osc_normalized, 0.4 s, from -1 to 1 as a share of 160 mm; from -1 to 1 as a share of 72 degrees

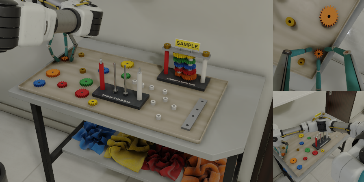R 612 156 18, 0 0 -100, -5 100 0, 51, tips 0 -33 199, 28 16 199, -28 16 199. Base. Camera -379 -822 739, 71 43 -55, 52 -85 0

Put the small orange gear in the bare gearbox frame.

[0.000, 0.000, 0.000, 0.000, 0.000, 0.000, 0.52, 0.000, 0.035, 0.000, -0.033, -0.017, -0.002, 0.032, -0.017, -0.002, 0.000, 0.000, 0.000]
